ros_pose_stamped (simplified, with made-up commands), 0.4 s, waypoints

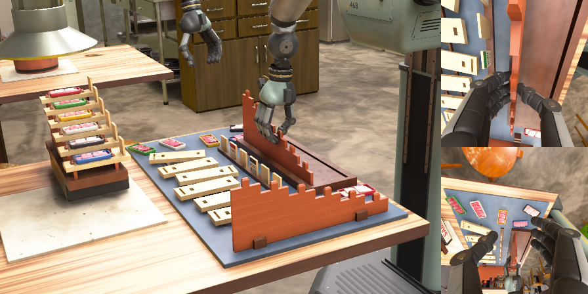R 446 -387 233, -6 26 -96, -98 -22 0, 58, tips 0 -39 145, 23 37 147, 0 37 147, -23 37 147. L 409 -1 102, 11 -2 -99, -99 1 -11, 1, tips 0 11 144, 23 -8 146, 0 -8 146, -23 -8 146. Base. Camera 1080 1266 616, -36 -87 -35, -92 40 -5
right_pose: {position: {x: 0.4463, y: -0.3867, z: 0.2331}, orientation: {x: -0.773, y: 0.621, z: 0.104, w: 0.084}}
right_gripper: {position: 0.0576}
right_thumb: {thumb_x: 0.0000, thumb_y: -0.0387, thumb_z: 0.1450}
right_index: {index_x: 0.0230, index_y: 0.0366, index_z: 0.1469}
right_middle: {middle_x: 0.0000, middle_y: 0.0366, middle_z: 0.1469}
right_ring: {ring_x: -0.0230, ring_y: 0.0366, ring_z: 0.1469}
left_pose: {position: {x: 0.4090, y: -0.0013, z: 0.1020}, orientation: {x: -0.701, y: 0.711, z: -0.046, w: 0.030}}
left_gripper: {position: 0.0014}
left_thumb: {thumb_x: 0.0000, thumb_y: 0.0108, thumb_z: 0.1442}
left_index: {index_x: 0.0230, index_y: -0.0084, index_z: 0.1464}
left_middle: {middle_x: 0.0000, middle_y: -0.0082, middle_z: 0.1464}
left_ring: {ring_x: -0.0230, ring_y: -0.0080, ring_z: 0.1462}
base: {forward: 0.0000, left: 0.0000, turn_left: 0.000}

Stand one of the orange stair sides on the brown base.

right_pose: {position: {x: 0.4466, y: -0.3865, z: 0.2330}, orientation: {x: -0.773, y: 0.621, z: 0.104, w: 0.084}}
right_gripper: {position: 0.0578}
right_thumb: {thumb_x: 0.0000, thumb_y: -0.0391, thumb_z: 0.1451}
right_index: {index_x: 0.0230, index_y: 0.0362, index_z: 0.1463}
right_middle: {middle_x: 0.0000, middle_y: 0.0362, middle_z: 0.1463}
right_ring: {ring_x: -0.0230, ring_y: 0.0362, ring_z: 0.1463}
left_pose: {position: {x: 0.4089, y: -0.0009, z: 0.0918}, orientation: {x: -0.703, y: 0.709, z: -0.048, w: 0.033}}
left_gripper: {position: 0.0000}
left_thumb: {thumb_x: 0.0000, thumb_y: -0.0132, thumb_z: 0.1312}
left_index: {index_x: 0.0230, index_y: 0.0054, index_z: 0.1395}
left_middle: {middle_x: 0.0000, middle_y: 0.0042, middle_z: 0.1406}
left_ring: {ring_x: -0.0230, ring_y: 0.0042, ring_z: 0.1406}
base: {forward: -0.0009, left: 0.0002, turn_left: 0.000}
